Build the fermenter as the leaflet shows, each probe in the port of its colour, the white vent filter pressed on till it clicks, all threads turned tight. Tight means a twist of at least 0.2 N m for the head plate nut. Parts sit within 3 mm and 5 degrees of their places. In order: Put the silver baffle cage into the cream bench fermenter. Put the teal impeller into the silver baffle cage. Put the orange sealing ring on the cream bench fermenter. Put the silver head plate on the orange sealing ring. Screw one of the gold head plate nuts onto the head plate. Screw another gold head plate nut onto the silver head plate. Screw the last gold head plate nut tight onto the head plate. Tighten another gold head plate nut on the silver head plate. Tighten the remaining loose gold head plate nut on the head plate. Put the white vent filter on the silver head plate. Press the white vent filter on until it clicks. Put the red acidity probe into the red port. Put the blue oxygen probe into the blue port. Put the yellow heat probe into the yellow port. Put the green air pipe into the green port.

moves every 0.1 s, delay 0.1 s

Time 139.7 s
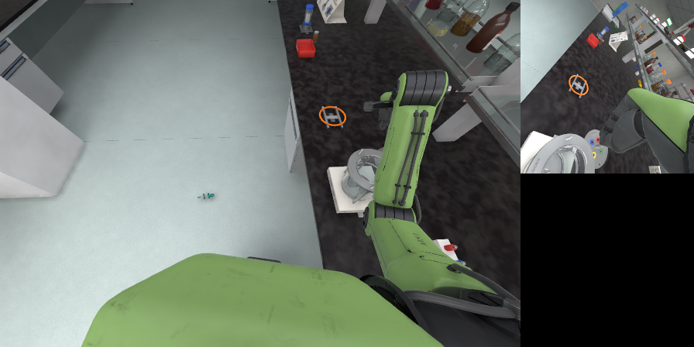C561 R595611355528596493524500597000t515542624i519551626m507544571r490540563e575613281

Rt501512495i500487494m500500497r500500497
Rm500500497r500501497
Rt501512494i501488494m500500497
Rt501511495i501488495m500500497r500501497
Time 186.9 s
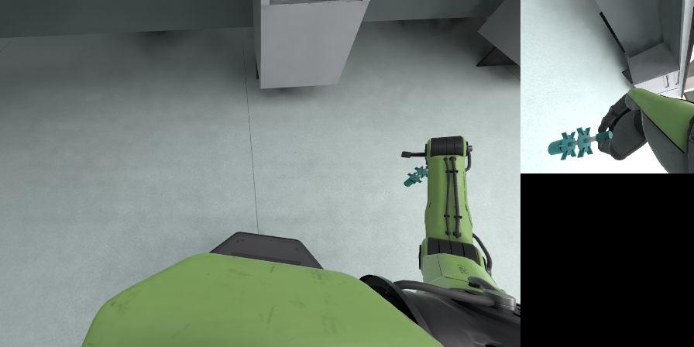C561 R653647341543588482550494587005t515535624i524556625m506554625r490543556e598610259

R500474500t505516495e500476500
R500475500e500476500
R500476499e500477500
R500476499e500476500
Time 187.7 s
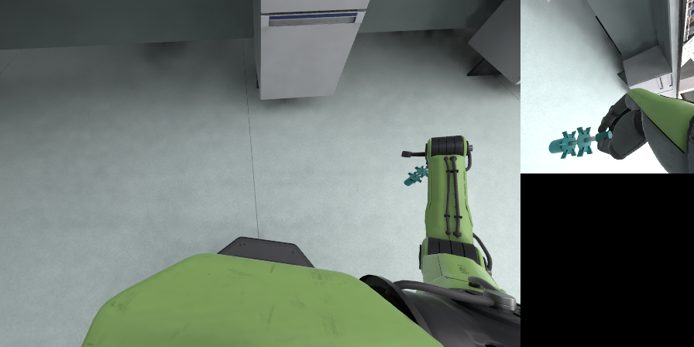C561 R653646341543588482550494587005t516534624i524556625m506553625r490543556e598610259

R500475500e500476501
R500476500e500476501
R500475500e500476501
R500475500e500476500
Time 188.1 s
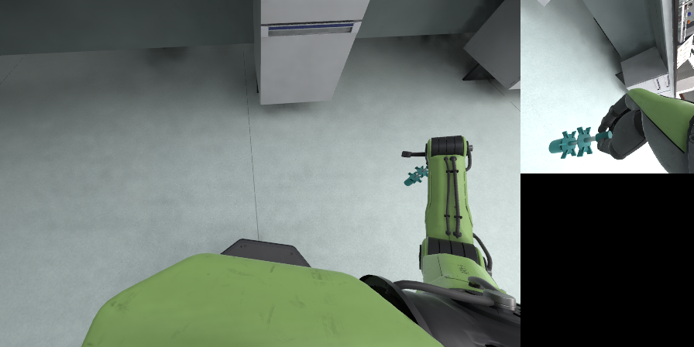C561 R653647341543588482550494587005t516534624i524556625m506553625r490543556e598610259

R500475500e500476500
R500475500e500476500
R500476500e500476500
R500475499e500476500
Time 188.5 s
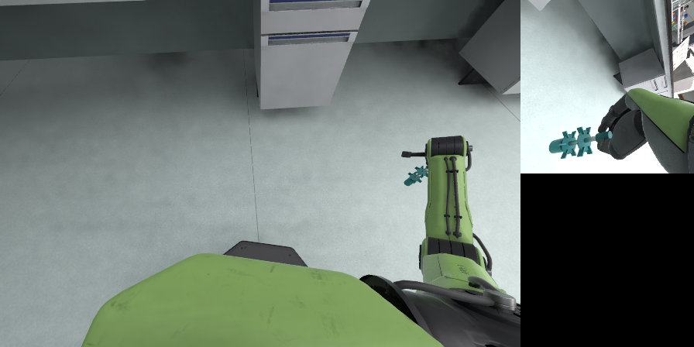C561 R653647341543588482550494587005t516534624i524556625m506553625r490543556e598610259

R500476499e500476500
R500474500e500476501
R500475500e500476501
R500476500e500477501
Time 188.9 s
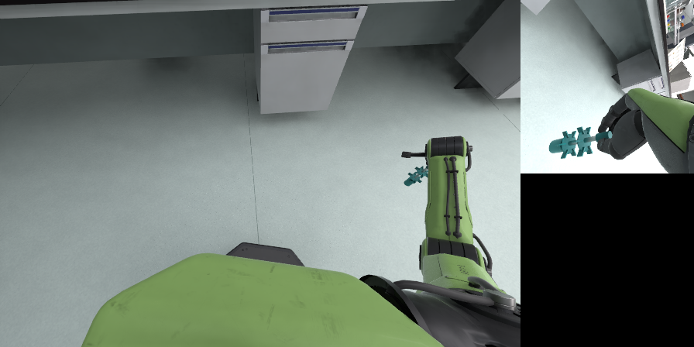C561 R653647341543588482550494587005t516534624i524556625m506553625r490543556e598610259

R499480500t503516495m500498499e499477500
R499483500e499479500
R500487500e499484500
R500490500e500490501
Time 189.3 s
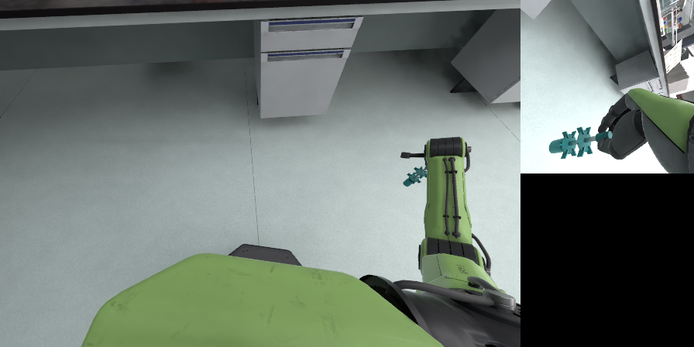C561 R653648341543589482549494587005t515534624i524556625m506553625r490543556e598610259

R500494500e500495501
hold
hold
hold
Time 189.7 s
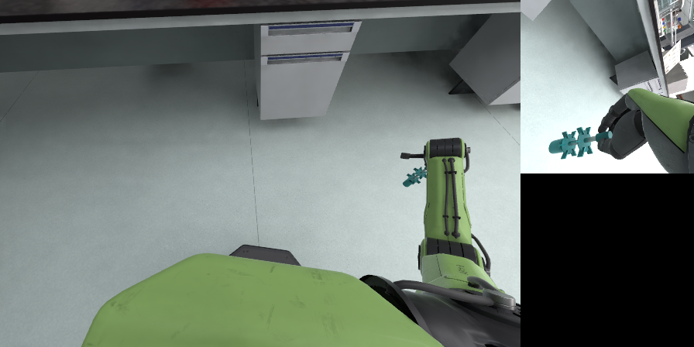C561 R653648341543589482549494587005t515534624i524556625m506554625r490543556e598610259

R499492505500501501500
R498484511501502501500
R497474517501502502500
R497467521501502502500
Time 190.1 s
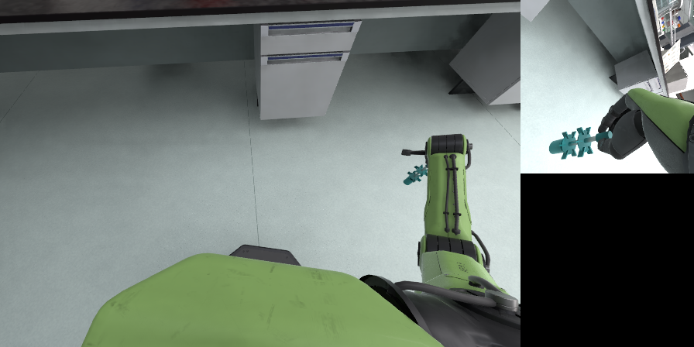C561 R652645343542589482551494586005t515534624i524556625m506554625r490543556e597609261

R497460523501501502500
R498456522501500501500
R499454521501499501500
R499453519500498501500
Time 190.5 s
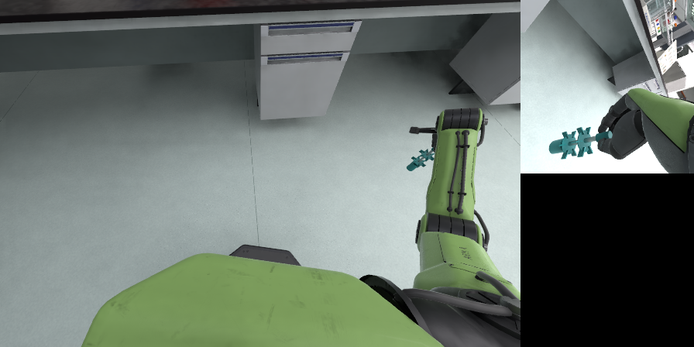C561 R651631352539590482552494585005t515534624i524556625m506554625r490543556e597604271

R499453517500497500500
R499452516500497500500
R499452514500496500500
R499452513500496500500
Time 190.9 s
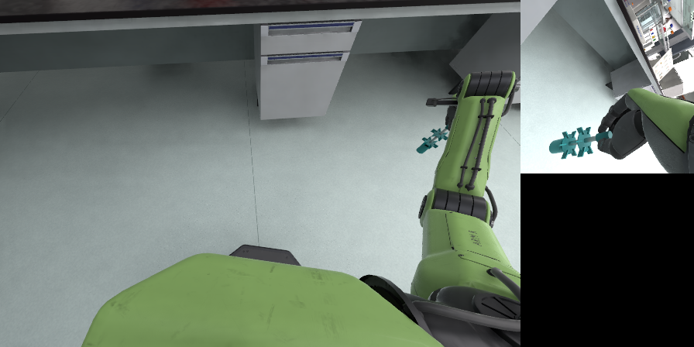C561 R651612359539591484549494587005t515534624i524556625m506554625r490543556e597595282

R499451512500496500500
R499450511500495500500
R498451509500495500500
R498451508500495500500
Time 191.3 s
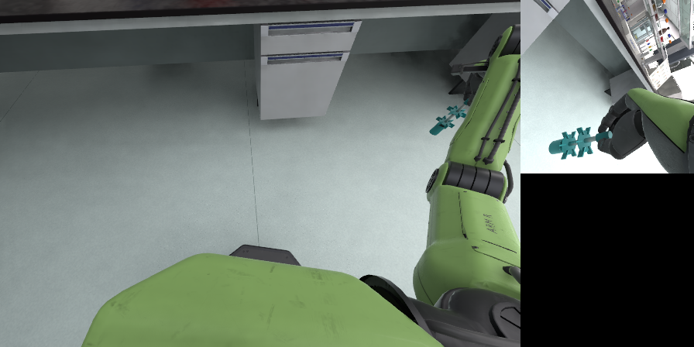C561 R651592364540591486544495590005t515534624i524556625m506554625r490543556e597584290

R498451507500494500500
R497450506501494499500
R496450504501493499500
R496451503500493500500
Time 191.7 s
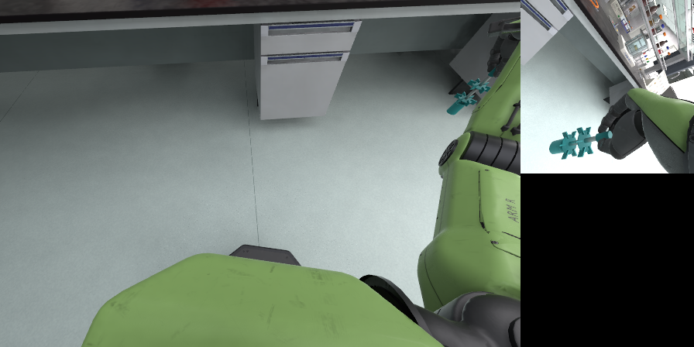C561 R650575367540591489537495593005t515534624i524556625m506554625r490543556e597571297

R496454502500493500500
R496459501500494500500
R497467500500495500500
R498476500500496500500
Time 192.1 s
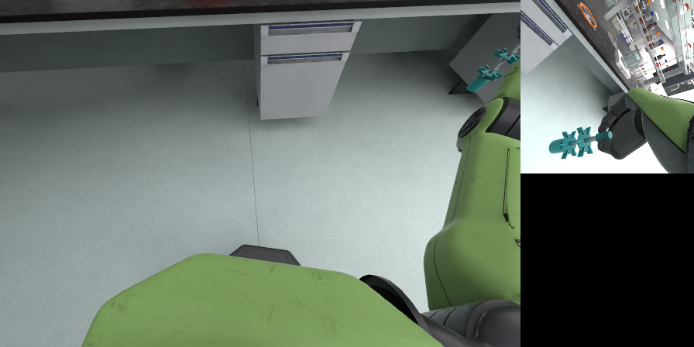C561 R649554369542591494527494596005t515534624i524556625m506554625r490543556e596557301

R498487500
hold
hold
hold
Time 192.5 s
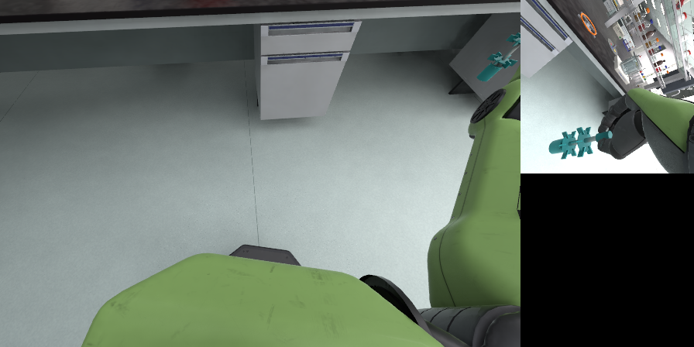C561 R648547369542591495524494597005t515534624i524556625m506554625r490543556e595551301

R500498500
R500495500e500496500
R500490500
R500486500e500486500
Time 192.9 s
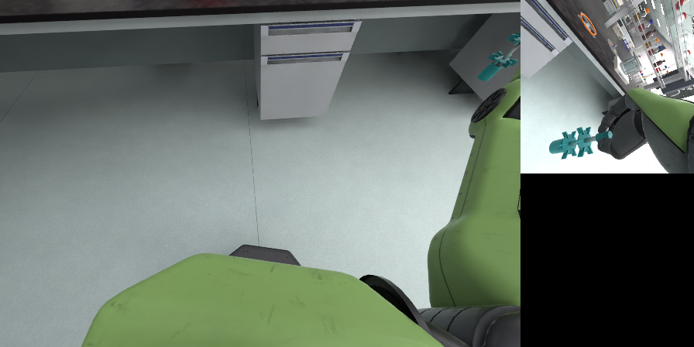C561 R648547369542591496524494597005t515534624i524556625m506554625r490543556e595551301

R499482500e500482500
R499476500e500477500
R499473500e500474500
R500469500e500470500
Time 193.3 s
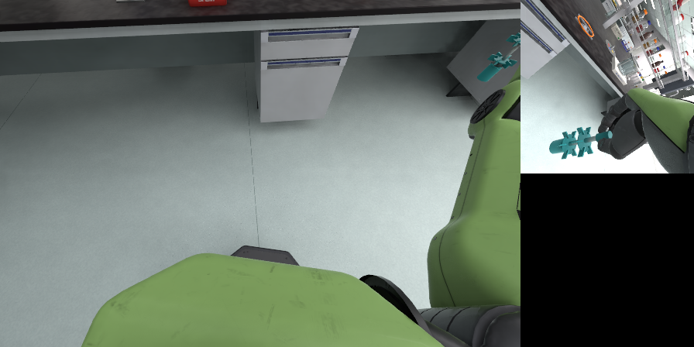C561 R648547369542591495524494597005t515534624i524556625m506554625r490543556e595552301

R500469500e500470500
R500473500e500474500
R499475500e500475500
R499476501e500476500
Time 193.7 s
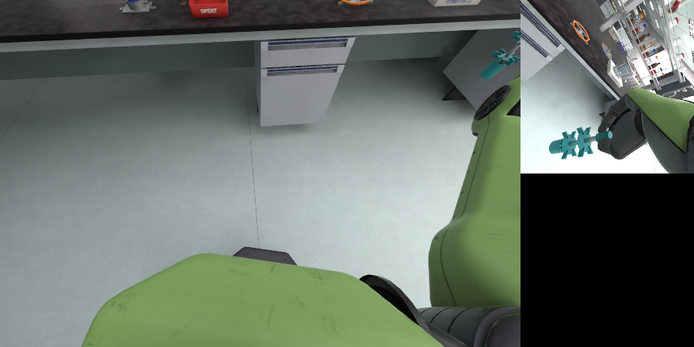C561 R648546369542591496523494597005t515534624i524556625m506554625r490543556e595550301

R500475500e500475500
R500476500e500476500
R500475500e500476500
R499475500e500476500
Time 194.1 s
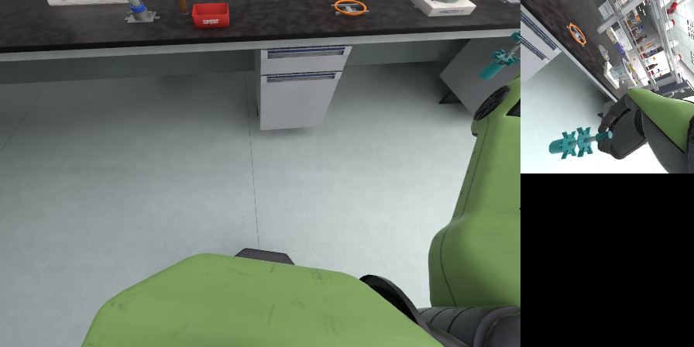C561 R648546369542591496523494597005t515534624i524556625m506554625r490543556e595550301

R499475500e500476500
R499476500e500476500
R500475501e500475500
R500475501e500475500
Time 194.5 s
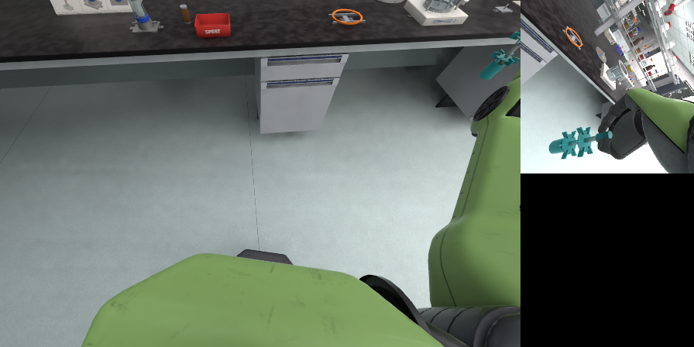C561 R648546368542591496523494597005t515534624i524556625m506554625r490543556e595550301

R500474500e500475500
R499475500e500476500
R499475500e500476500
R499476500e500476500
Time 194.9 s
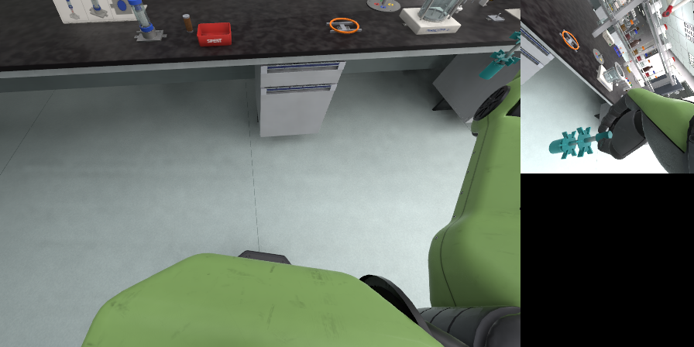C561 R648546369542591496523494597005t515534624i524556625m506554625r490543556e595550301

R500475500e500476500
R500476500e500476500
R500477500e500477500
R499482500e500481500
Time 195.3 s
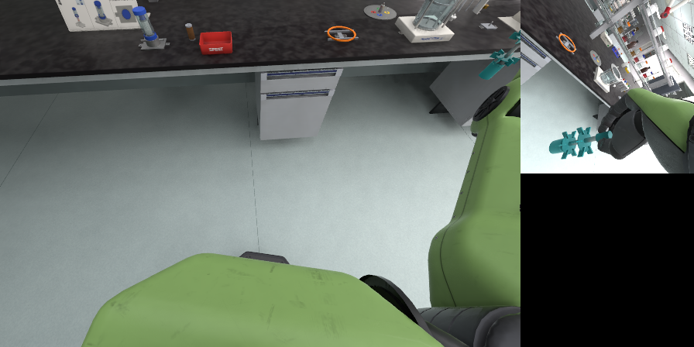C561 R648546369542591496523494597005t515534624i524556625m506554625r490543556e595550301

R500486500
R500492500e500491500
hold
hold
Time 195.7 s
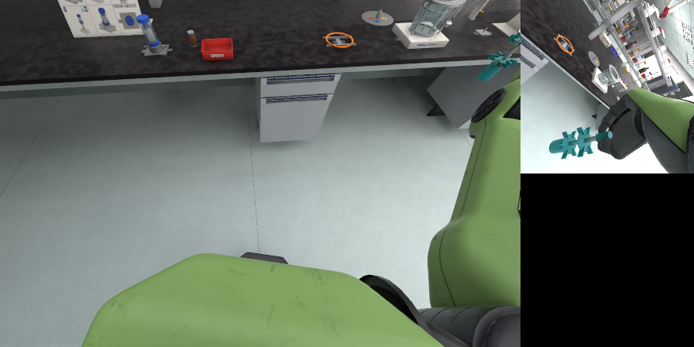C561 R648547369542591495524494597005t515534624i524556625m506554625r490543556e595551301

hold
hold
hold
B501500499
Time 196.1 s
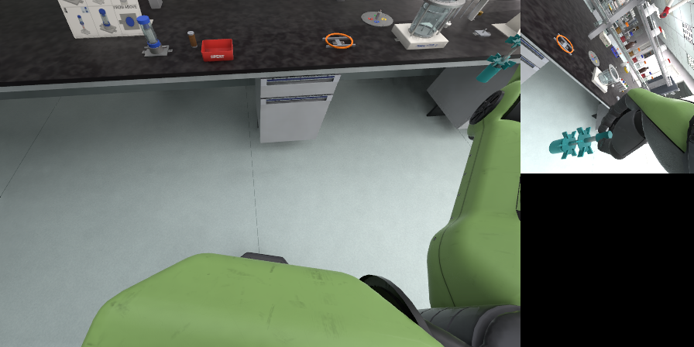C561 R648548369542591495524494597005t515534624i524556625m506554625r490543556e595552301

B505500498
B512500495
B518500492
B524500489
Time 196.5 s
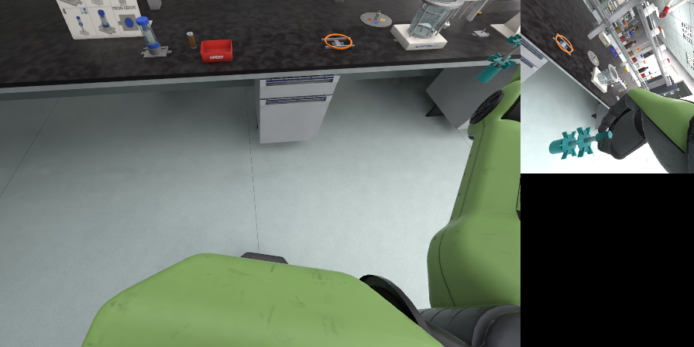C561 R648547369542591495524494597005t515534624i524556625m506554625r490543556e596552302

B529500487
B535499484
B540499481
B545499480
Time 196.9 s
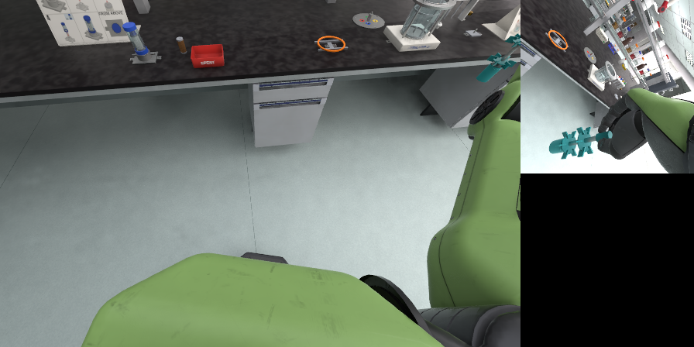C561 R648548369542591495524494597005t515534624i524556625m506554625r490543556e595552302

B550499479
B555499476
R500500500t505516495 B559499474
B563498472
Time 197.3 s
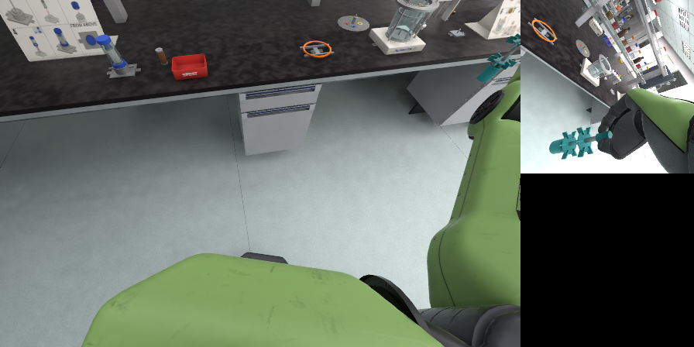C561 R648548369542591495524494597005t515534624i524556625m506554625r490543556e596552301

B566498469
R501500500 B569498469
B572498469
B575498467
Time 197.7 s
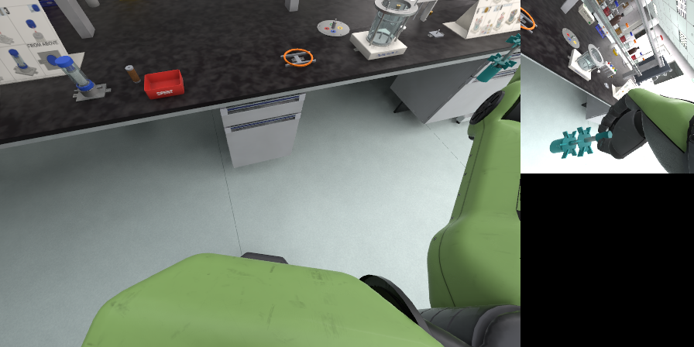C561 R648548369542591495524494597005t516534624i524556625m506554625r490543556e595552301

B576497466
B578497465
B578497466
B579498467
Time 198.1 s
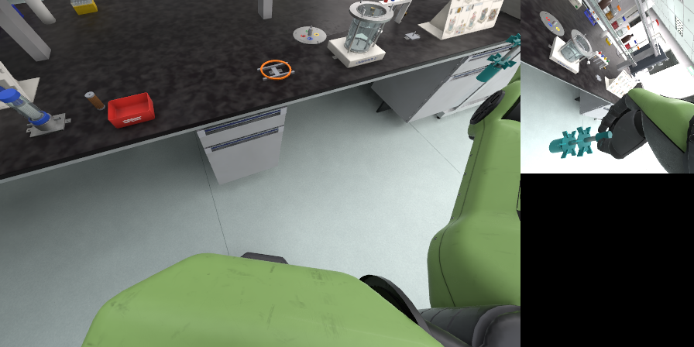C561 R648548368542591495524494597005t516534624i524556625m506554625r490543556e596552301

B579497466
B579497464
B577497465
B576498468
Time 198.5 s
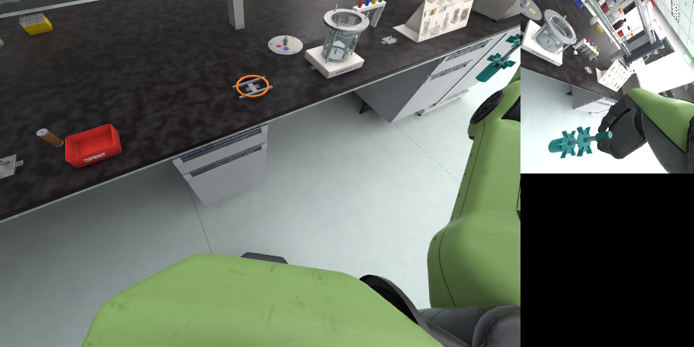C561 R648548368542591495524494597005t516534624i524556625m506554625r490543556e596552301

B575498468
B573498468
B570498468
B566498470
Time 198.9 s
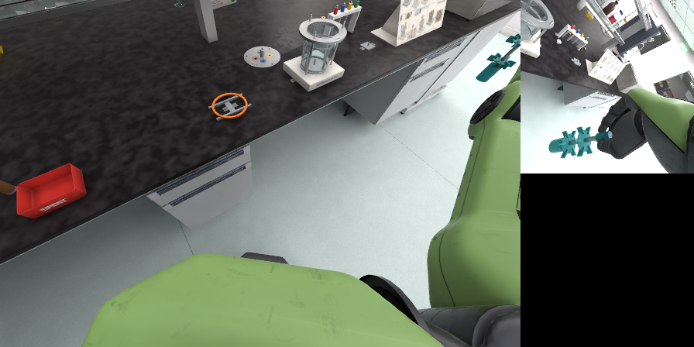C561 R648548368542591495524494597005t516534624i524556625m506554625r490543556e596552301

B563498471
B559498474
B555498476
B551498479
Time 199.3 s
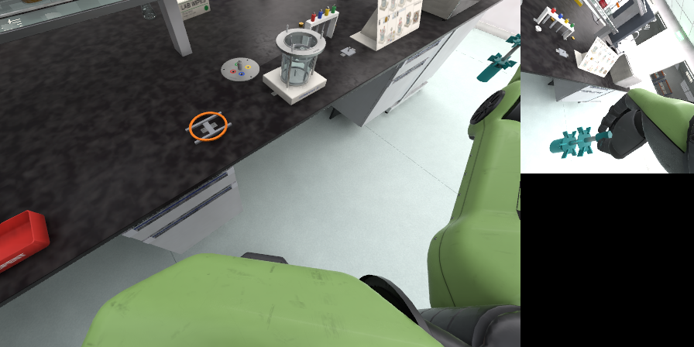C561 R648548368542591495524494597005t516534624i524556625m506554625r490543556e595552301

B546499481
R499499499 B541499484
B535499485
B530499487
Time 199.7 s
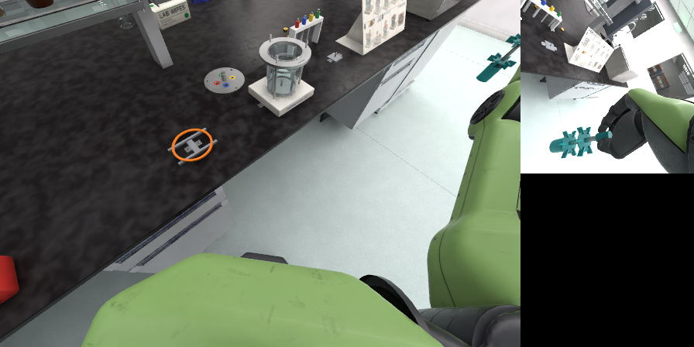C561 R648548369542591495524494597005t516534624i524556625m506554625r490543556e595552301

B524499490
B519499493
Rt503516495 B512499495
B506499497
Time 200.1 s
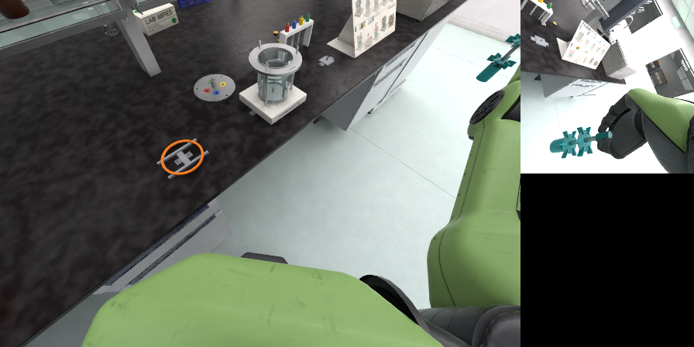C561 R648548369542591495524494597005t516534624i524556625m506554625r490543556e595552301

B502499501
R499498498 B500499510
B500499523
R498500502 B500499536
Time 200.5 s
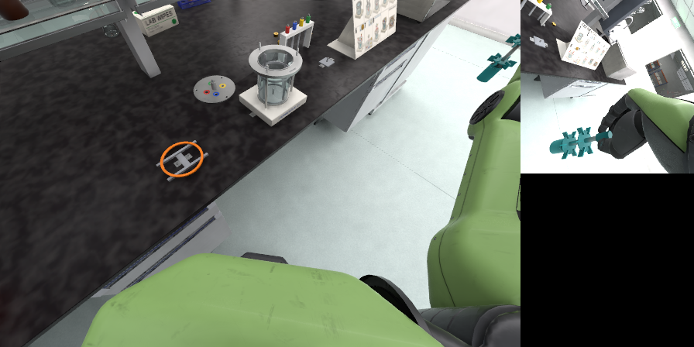C561 R648548369542591495524494597005t515535624i524556625m506554625r490543556e595552302

B500499548
R498500502 B500499559
R498499500 B500499567
R498499500500499500500 B500499573
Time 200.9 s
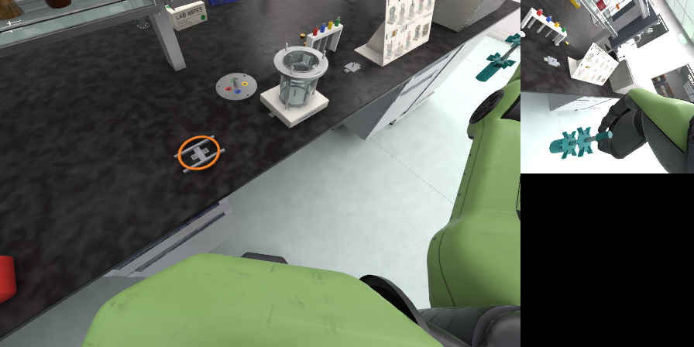C561 R648548369542591495524494597005t515535624i524556625m506554625r490543556e595552301

B500499579
B500499582
B501499582
B501499580
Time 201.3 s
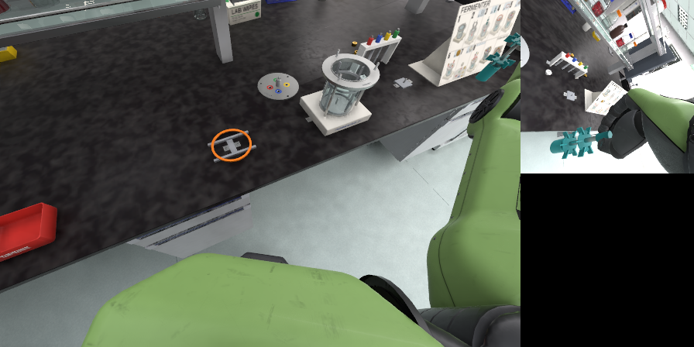C561 R647548369542591495523494597005t515534624i524556625m506554625r490543556e595552302

B501499578
B501499573
B501499564
B501499555
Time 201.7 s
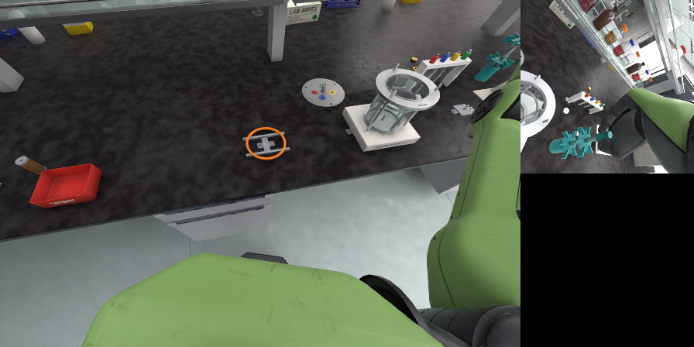C561 R647548369542591495523494597005t515534624i524556625m506554625r490543556e595552301

B501499545
R501499499 B501499533
R501499499 B501499521
R501499498
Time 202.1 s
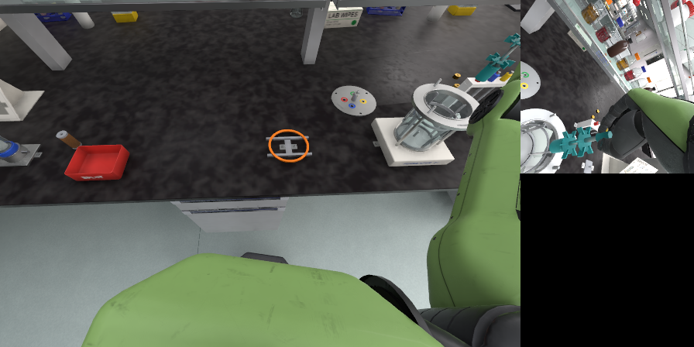C561 R647548369542591495523494597005t515534624i524556625m506554625r490543556e595552301

R502499498
hold
R500499499501500500500
hold
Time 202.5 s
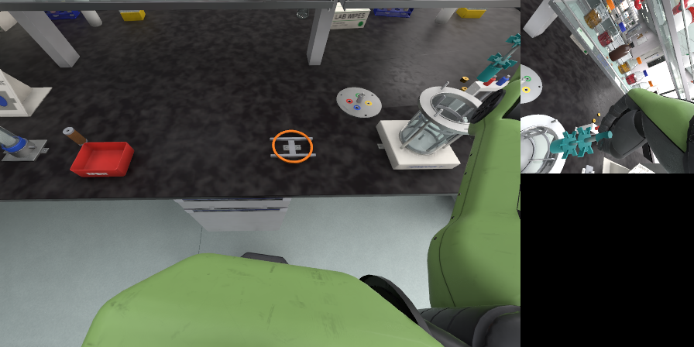C561 R648548369542591495523494597005t515534624i524556625m506554625r490543556e595551301

hold
hold
R501504499501501500500 B500500500
R502510499501503499500
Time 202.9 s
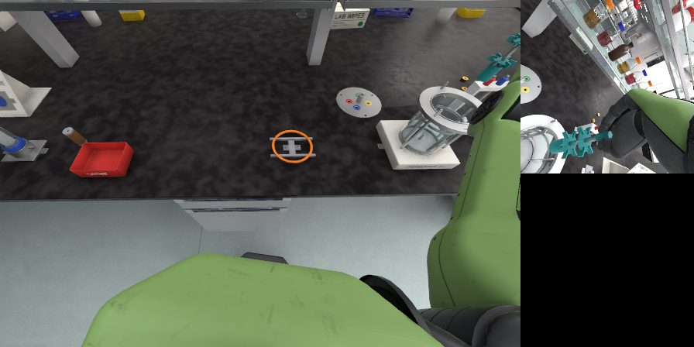C561 R648548369542591495524494597005t515534624i524556625m506554625r490543556e595552301

R503518498501504499500
R502522498500504500500
R502521498500504500500
R501516498500503500500
